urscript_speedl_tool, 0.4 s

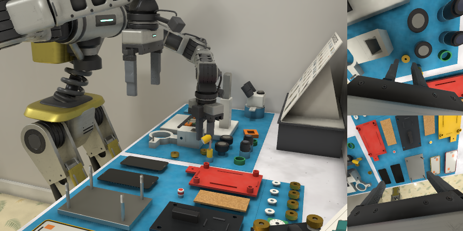R -63 174 796, 0 100 0, -36 0 -93, 110. L 102 413 1096, -1 100 0, 64 1 -77, 34. Base. Camera 1211, 0 30 96, 100 -1 0

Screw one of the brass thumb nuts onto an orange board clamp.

speedl(in_tool([0.000, 0.000, 0.000, 0.00, 0.00, 0.00]), a=5) # right
rq_move(0) # right
speedl(in_tool([-0.001, 0.003, 0.026, 0.00, 0.00, 0.00]), a=5) # left
rq_move(177) # left
set_base([0.000, 0.000, 0.000])
